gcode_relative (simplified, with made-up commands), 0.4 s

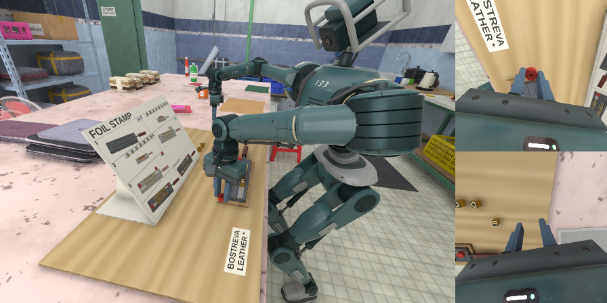R 452 -321 119, 0 0 -100, 0 -100 0, 32. L 437 255 83, 2 1 -100, 78 -63 1, 23. Base. Camera 478 714 480, -9 -87 -48, -100 7 6

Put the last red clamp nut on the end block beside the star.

T2 G91 G1 X-54.2 Y-47.3 Z-2.0 A-0.2 B0.2 C15.8 S13.2
